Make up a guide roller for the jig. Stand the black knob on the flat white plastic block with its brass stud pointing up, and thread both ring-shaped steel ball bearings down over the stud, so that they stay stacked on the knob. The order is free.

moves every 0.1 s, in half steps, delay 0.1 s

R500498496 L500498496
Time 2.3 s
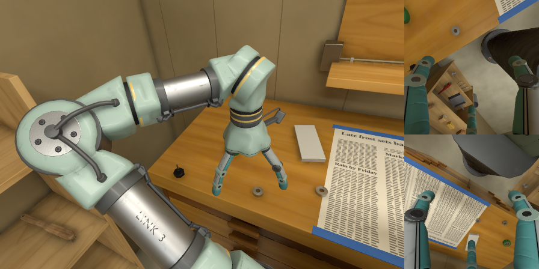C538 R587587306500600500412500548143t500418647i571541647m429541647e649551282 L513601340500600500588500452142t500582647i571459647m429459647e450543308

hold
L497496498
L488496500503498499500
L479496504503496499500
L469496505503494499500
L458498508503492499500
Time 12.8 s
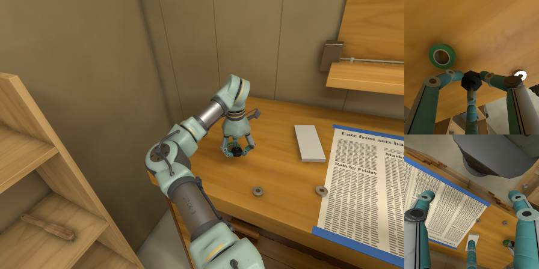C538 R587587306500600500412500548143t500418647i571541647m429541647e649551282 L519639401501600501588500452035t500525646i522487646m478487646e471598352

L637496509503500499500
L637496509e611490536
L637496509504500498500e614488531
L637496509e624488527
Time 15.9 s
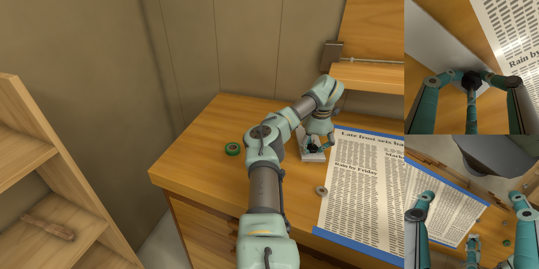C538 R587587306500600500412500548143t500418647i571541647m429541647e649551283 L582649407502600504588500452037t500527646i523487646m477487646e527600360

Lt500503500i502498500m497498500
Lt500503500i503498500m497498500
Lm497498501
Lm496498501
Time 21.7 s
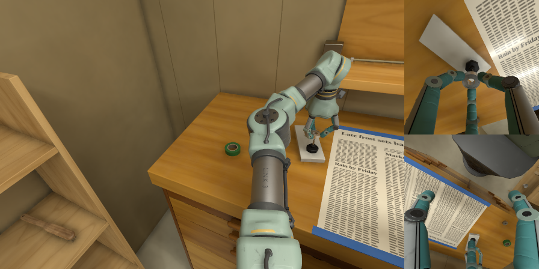C538 R587587306500600500412500548143t500418647i571541647m429541647e649551283 L582633408502600504588500452028t500521646i520489646m481489646e529587359

L500500496
hold
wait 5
L501506491
L502518489
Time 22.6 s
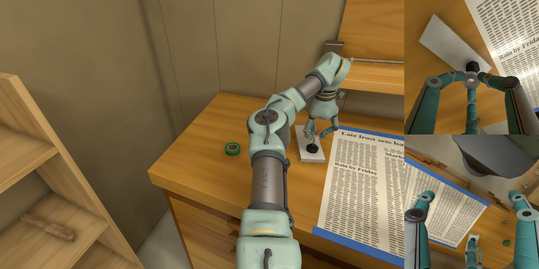C538 R587587306500600500412500548143t500418647i571541647m429541647e649551283 L582633408502600504588500452028t500521646i520489646m481489646e529587359

L502526492
L501528494
L500528496
L499528495
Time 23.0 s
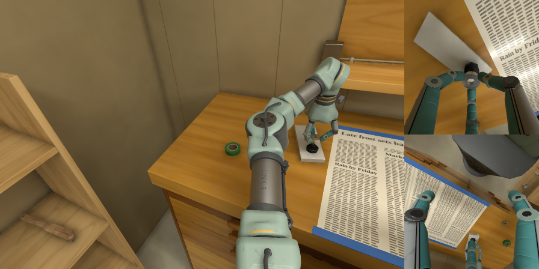C538 R587587306500600500412500548143t500418647i571541647m429541647e649551283 L583638407502600504588500452028t500521646i520489646m481489646e528591359

L499526495
L499520495
L500510496
hold
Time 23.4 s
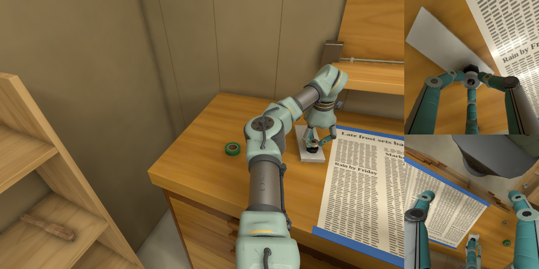C538 R587587306500600500412500548143t500418647i571541647m429541647e649551283 L582643407502600504588500452028t500521646i520489646m481489646e527593360

hold
Lt500490496i486507494m514507494
Lt500497499i495502498m505502498
Lt500501500i501500500m499500500
Lt500502500i502499500m498499500
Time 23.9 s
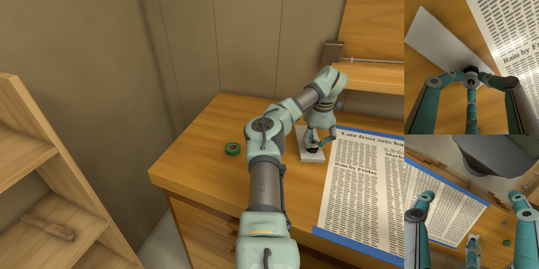C538 R587587305500600500412500548143t500418647i571541647m429541647e649551283 L582643407502600504588500452030t500522646i521488646m480488646e527593360

Lt500503500i502499500m497499500
Lt500504500i503499500m497499500
Lt500503500i502499500m498499500
Lt500503500m498499500
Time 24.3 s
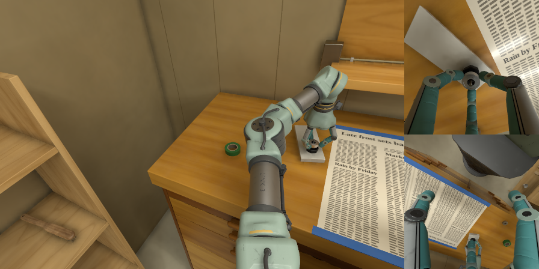C538 R587587306500600500412500548143t500418647i571541647m429541647e649551283 L582643407502600504588500452038t500526646i524487646m477487646e527594360

L500492496t500505500i503498500m496497500
L499472495t500507500i505497500m494496500
L492450490
L469436474i503498500
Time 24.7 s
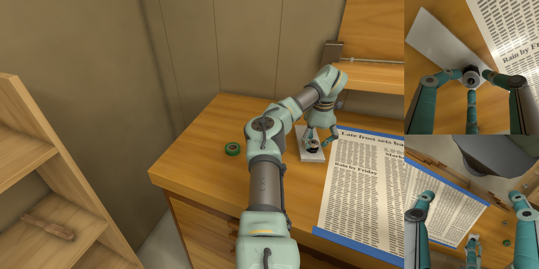C538 R587587306500600500412500548143t500418647i571541647m429541647e649551283 L582638407502600504588500452050t500533646i529484646m471484646e527591359

L440440453
L410462435e381500509
L396486424
L390504423497500501500
